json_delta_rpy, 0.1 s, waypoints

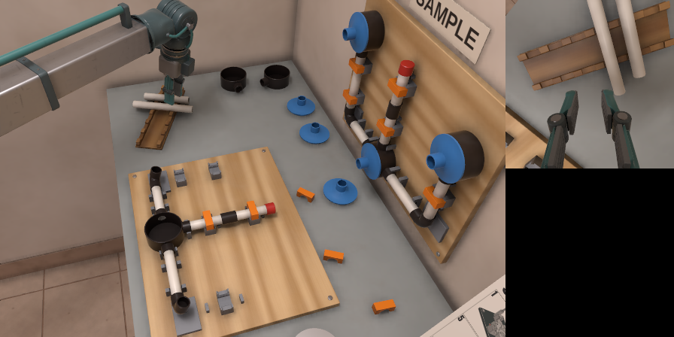R 757 509 956, -13 12 -98, 64 76 1, 28. Base. Camera 682 -455 1662, 20 66 -72, 96 -28 1

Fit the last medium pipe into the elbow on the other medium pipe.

{"arm": {"position": {"x": 32.7, "y": 75.8, "z": -34.9}, "rotation": {"roll": 6.9, "pitch": 9.1, "yaw": 15.8}}, "base": {"forward": -0.9, "left": 0.0, "turn_left": 0.0}}
